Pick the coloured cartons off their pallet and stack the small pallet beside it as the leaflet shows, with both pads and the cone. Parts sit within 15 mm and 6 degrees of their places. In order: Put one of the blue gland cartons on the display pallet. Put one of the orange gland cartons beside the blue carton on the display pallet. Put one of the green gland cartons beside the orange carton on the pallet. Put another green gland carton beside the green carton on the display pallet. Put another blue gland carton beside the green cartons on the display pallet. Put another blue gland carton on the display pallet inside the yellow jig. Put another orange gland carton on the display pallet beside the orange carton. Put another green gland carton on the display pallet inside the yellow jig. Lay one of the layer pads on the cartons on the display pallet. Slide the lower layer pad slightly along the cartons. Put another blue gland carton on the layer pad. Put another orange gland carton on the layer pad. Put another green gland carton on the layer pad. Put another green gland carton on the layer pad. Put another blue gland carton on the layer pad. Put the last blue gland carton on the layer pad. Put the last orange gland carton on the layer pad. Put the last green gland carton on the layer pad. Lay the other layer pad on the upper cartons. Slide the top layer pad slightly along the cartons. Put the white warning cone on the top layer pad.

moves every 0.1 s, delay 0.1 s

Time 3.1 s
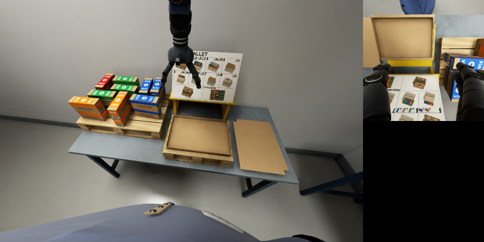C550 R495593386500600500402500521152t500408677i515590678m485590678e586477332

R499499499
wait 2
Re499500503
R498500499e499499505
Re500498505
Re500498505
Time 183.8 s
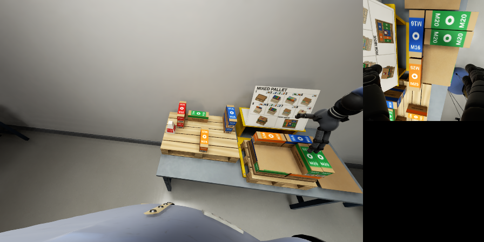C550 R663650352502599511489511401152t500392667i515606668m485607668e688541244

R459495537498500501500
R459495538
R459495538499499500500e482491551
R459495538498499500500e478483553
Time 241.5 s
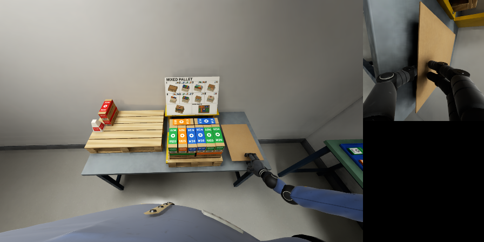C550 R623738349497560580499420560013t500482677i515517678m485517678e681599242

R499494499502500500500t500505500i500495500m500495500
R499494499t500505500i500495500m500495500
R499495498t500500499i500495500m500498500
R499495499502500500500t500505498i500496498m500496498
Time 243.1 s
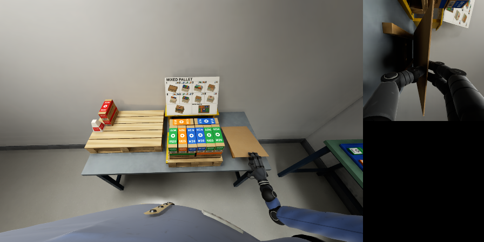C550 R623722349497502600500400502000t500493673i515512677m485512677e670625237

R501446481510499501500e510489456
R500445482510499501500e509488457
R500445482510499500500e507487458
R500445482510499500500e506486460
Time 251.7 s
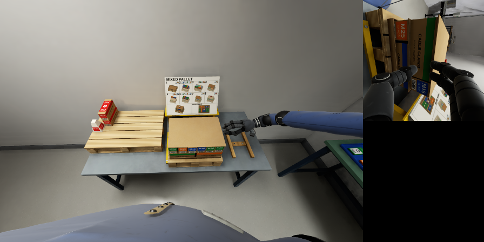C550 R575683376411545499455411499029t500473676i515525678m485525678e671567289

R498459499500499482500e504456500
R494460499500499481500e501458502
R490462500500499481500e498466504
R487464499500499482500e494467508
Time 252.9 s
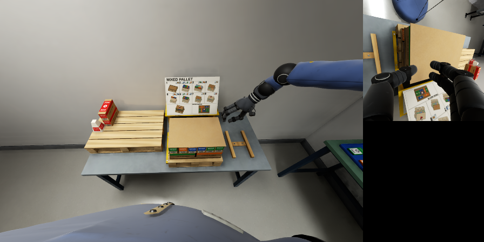C550 R567652376450586499414450498029t500473676i515525678m485525678e668531294

R498498499
B500504501
B499511502
B499519503
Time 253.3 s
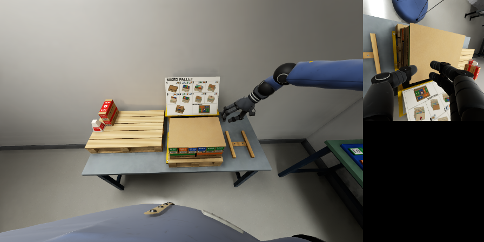C550 R566652376449586499414449498029t500473676i515525678m485525678e666530294

B499528504
B498536506
B497543508
B497549509
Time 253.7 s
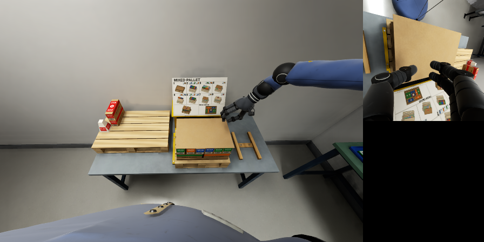C550 R566652376450586499414450497029t500473676i515525678m485525678e666530294

B497555509
B496561510
B496565511
B496569512
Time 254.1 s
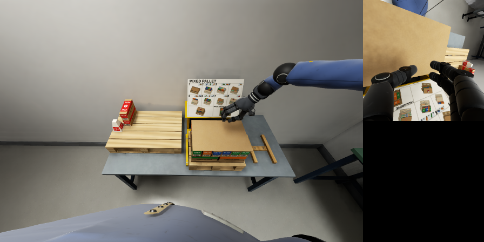C550 R566652376450586499414450498029t500473676i515525678m485525678e666530294

B496571513
B495573513
B495574513
B495573513
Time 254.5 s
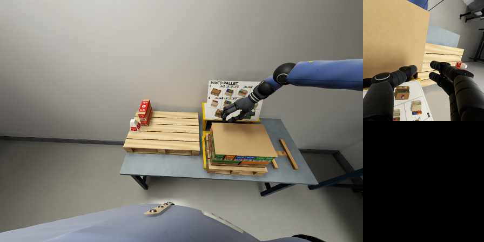C550 R567652376450586499414450498029t500473676i515525678m485525678e667530294

B496571513
B496569512
B496566511
B496562511
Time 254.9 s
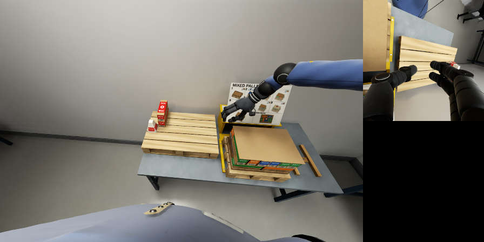C550 R567652376450586499414450498029t500473676i515525678m485525678e668530293

B496556510
B497550509
B498544508
B498537506
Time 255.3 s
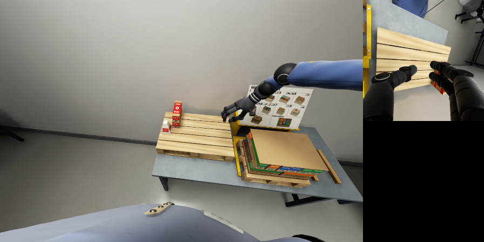C550 R568652376450586499414450497029t500473676i515525678m485525678e669531293

B498529505
B499521504
B499513502
hold
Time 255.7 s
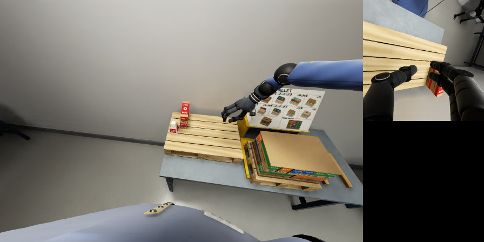C550 R568652376450587499414450498029t500473676i515525678m485525678e670531293

hold
hold
hold
hold
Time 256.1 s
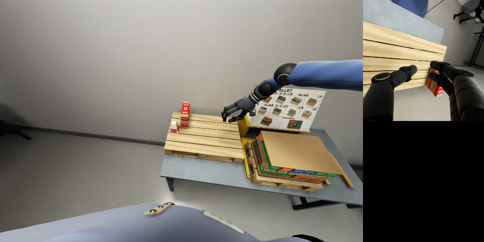C550 R567652376450586499414450498029t500473676i515525678m485525678e667531294

hold
hold
hold
R487503503502494498500t500497500i500503500m500503500
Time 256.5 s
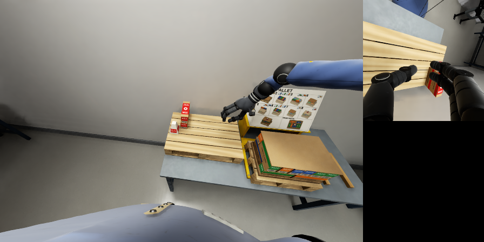C550 R567652376450586499414450497029t500473676i515525678m485525678e668530294

R473507508503488496500t500489500i500511500m500511500
R462510513504485495500t500481500i500519500m500519500
R459510514505484495500t500482500i500518500m500519500e463493543
R459510513505483494500
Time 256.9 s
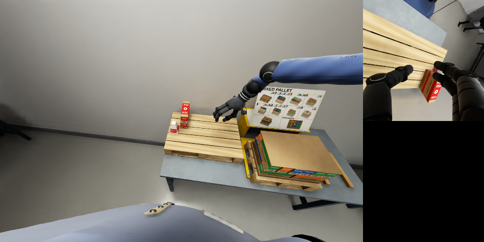C550 R554656381456589494413455477061t500457676i515540678m485541678e655528310

R460510511505482494500i500506500m500506500
R461511511505483494500
R460510512506483495500e453495538
R460510513506483495500
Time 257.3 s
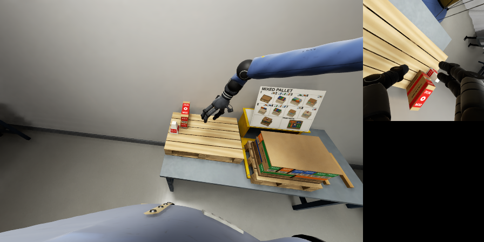C550 R538661386465593490419465453071t500452676i515546678m485546678e636526327

R459510513505483494500
R460512512505483494500
R459511512506482494500e444497530
R460511512506483494500e444497527
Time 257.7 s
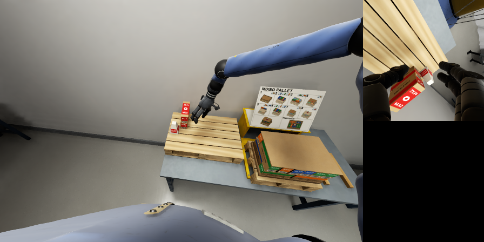C550 R525666391474596489430473434072t500452676i515546678m485546678e620525337

R460510512506483494500e444498524
R461511511505483495500e442500522
R460510512505483495500e444503519
R460510513506483494500e450513517
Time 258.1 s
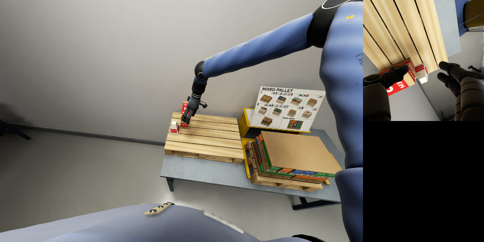C550 R507671398485599491451485414072t500452676i515546678m485546678e590523350

R460511512506483494500e452517515
R460511511505483494500
R460512511505483494500
R464516510506483495500
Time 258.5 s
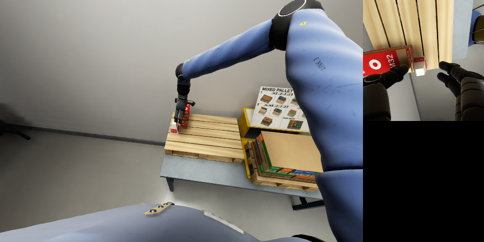C550 R491677403495600495473494404072t500452676i515546678m485546678e568527355

R470520508505485495500e460525507
R480524505504491497500e480535506
R489525503502497499500e495541505
R497516501e502530503
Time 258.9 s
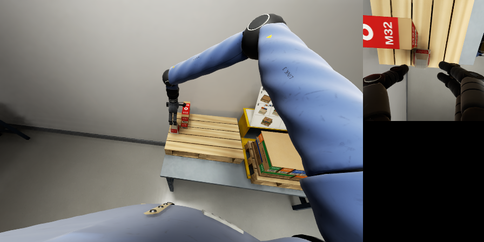C550 R483686407500600499487500401072t500452676i515546678m485546678e559535357

hold
hold
hold
hold
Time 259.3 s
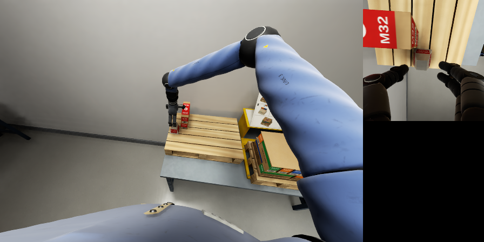C550 R482689406500600500487500401072t500452676i515546678m485546678e559542358

hold
R500500500
R500500500
hold
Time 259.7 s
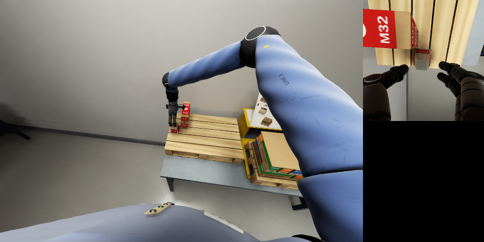C550 R482689407500600500487500401072t500452676i515546678m485546678e559543358

hold
hold
R499511501500501500500t500502500i500499500m500499500
R499524502500502500500t500509499i500493499m500493499
R499531502t500502500i500498500m500498500
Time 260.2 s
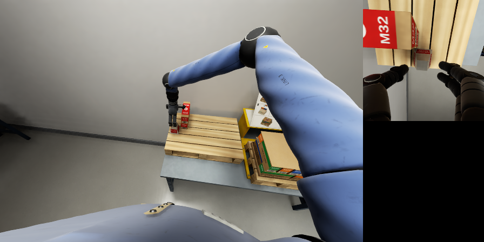C550 R482691407500600500487500401071t500452676i515546678m485546678e559544358

R500529502501501500500t500510499i500492499m500492499
R500525500t500499501i500500501m500500501
R499520498
R499510498t500496501
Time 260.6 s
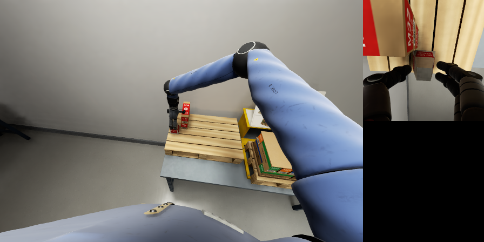C550 R482705408500600500485500401059t500459676i515541678m485541678e556555358

R499502499
hold
hold
R499499499t500504500i500496500m500496500
Rt500505500i500495500m500495500
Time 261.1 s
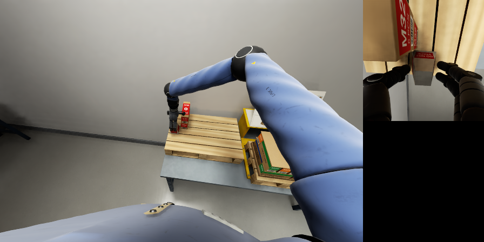C550 R482706408500600500485500401063t500457677i515542678m485542678e556556358

Rt500505500i500495500m500495500
Rt500505500i500495500m500495500
Rt500505500i500495500m500494500
Rt500505500i500494500
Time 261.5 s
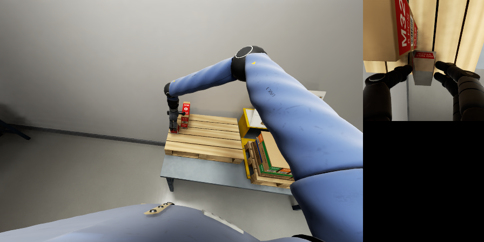C550 R482707408500600500485500401051t500463677i515536678m485536678e556556358

Rt500505500i500494500m500494500
Rt500501500i500499500m500499500
Rt500508498i500495498m500494498
Rt500514496i500490497m500490497
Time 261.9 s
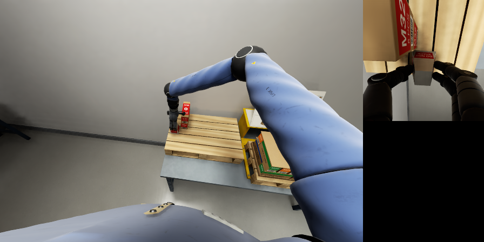C550 R482706408500600500485500401046t500465677i515534679m485533679e556556358

R499497499t500519494i500486496m500486496
R499483499e500489500
R499467499t500518495i500486497m500486497
R499453500
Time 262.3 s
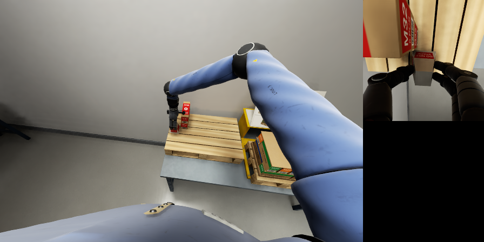C550 R482699408500600501485501401043t500467676i515532678m485532678e557550358

R500446499m500486496
R500443499e506463497
R501443498e505462496
R507446496e511462494
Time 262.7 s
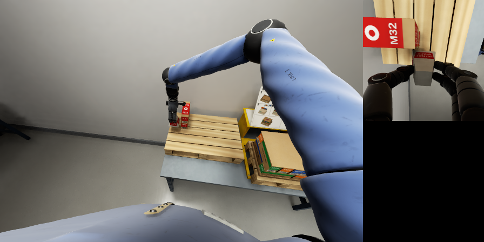C550 R482679408500600501485501401042t500467676i515532678m485532678e561538357

R517453493e521468493
R532470488e533478492
R545485483
R553495480
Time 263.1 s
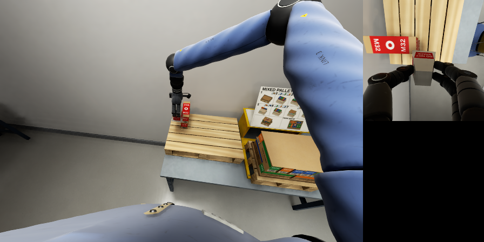C550 R495663403500600501485501401042t500467676i515532678m485532678e576521353

R554497480
R553498480e547492486
R551497480
R551496480
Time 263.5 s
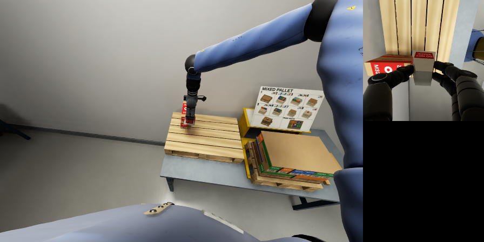C550 R514662396499600501485501401042t500467676i515532678m485532678e591519348

R551497480
R552497481e542494480
R552497480499499499500e541492478
R552496480e541494476
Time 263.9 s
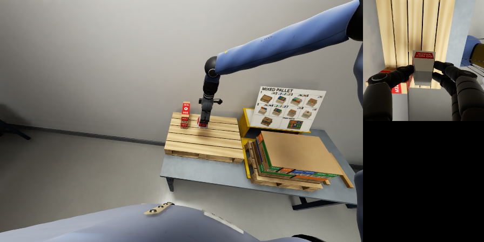C550 R539661387500600501485501401042t500467676i515532678m485532678e615514337

R552497480e542497474
R551496481e541497472
R551497480e540498471
R552497480e540498469
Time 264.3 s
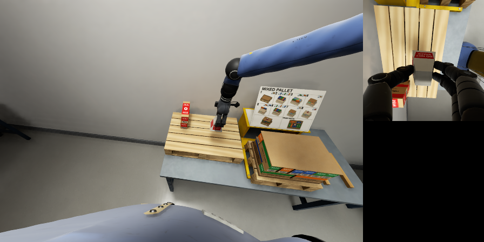C550 R561660378500600500486500401042t500468676i515532678m485532678e633512325

R552496481e539498467
R551497480e537498466
R552497480e536499464
R551496481e535501463
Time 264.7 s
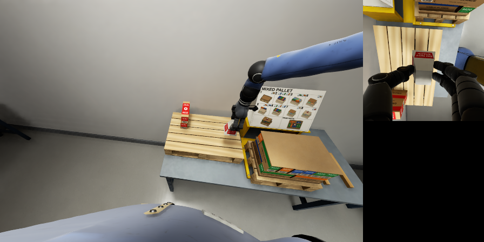C550 R584660371499600500486500401041t500468676i515532678m485531678e649511310

R551497480i500486496m500486497e533502462
R552496480e531501461
R551496480e529502461
R550496481
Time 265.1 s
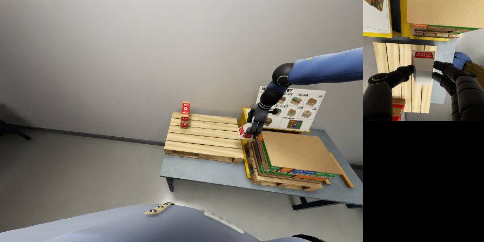C550 R606658362499600500486500401041t500468676i515531678m485531678e663511293

R549497481e533520456
R550497481e538536450
R552497480e538544446
R553497480e532544448
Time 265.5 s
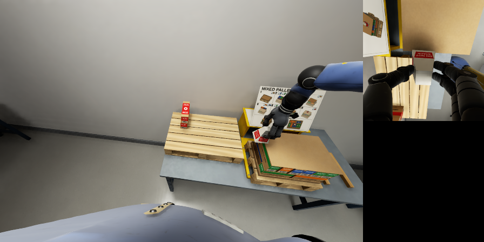C550 R625658356499600500486500401041t500468676i515531678m485531678e674518277

R552497480e524533453
R551496480e517517457
R550495481500499499500e512509462
R551496481e510508464
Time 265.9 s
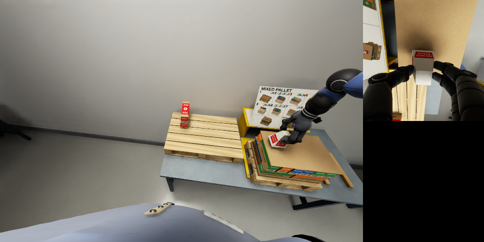C550 R650657347499600500487500401041t500468676i515531678m485531678e685532252

R551496480
R549497481
R543497483
R526497489
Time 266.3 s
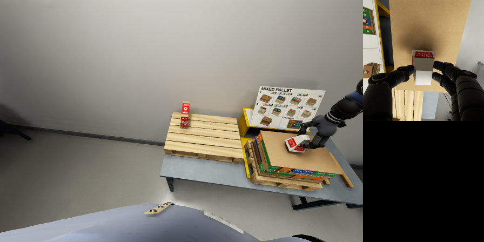C550 R670656339499600500487500401041t500468676i515531678m485531678e689536238

hold
hold
hold
hold
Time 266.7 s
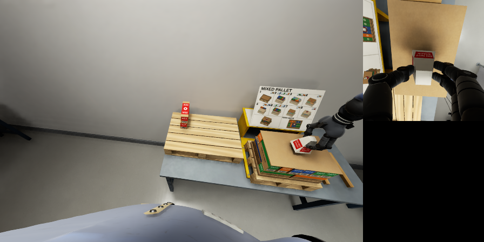C550 R673656338500600500487500401041t500468676i515531678m485531678e689536236

hold
hold
hold
hold
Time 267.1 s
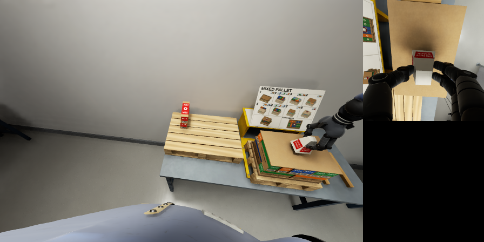C550 R673656338500600500487500401041t500468676i515531678m485531678e689536236

R499506499500501500500
R499515499
R499517499
R499512499
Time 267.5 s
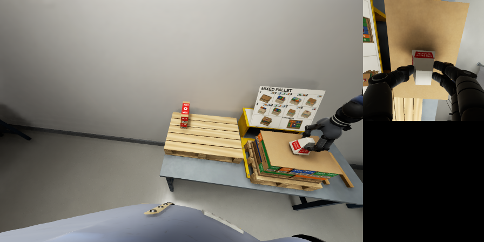C550 R673661338499600500486500401041t500468676i515531678m485531678e689538238

R499505499
hold
hold
Rt500509498i500493499m500493499
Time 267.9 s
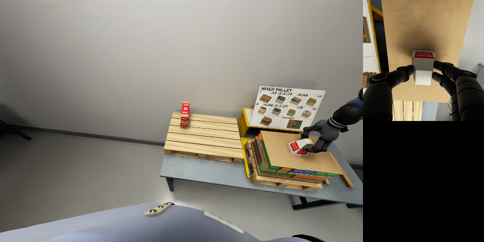C550 R673663338499600500486500401041t500468676i515531678m485531678e689538238

R499499499t500499500i500499500m500499500
R499498499t500499500i500502500m500502500
Rt500498500i500503500m500503500
R498498499t500497500i500504500m500504500
